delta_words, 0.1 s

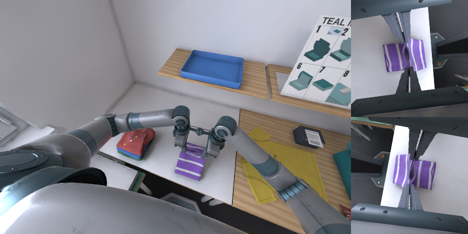R 151 675 260, -17 98 -6, 29 11 95, 5. L 48 675 292, 9 99 -14, -30 -11 -95, 5. Base. Head 18 52. Camera 1589, 0 79 61, 100 0 0

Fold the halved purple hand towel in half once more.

R down 1 tipaway 0 close 2 L down 1 tipaway 0 close 1 B500500500
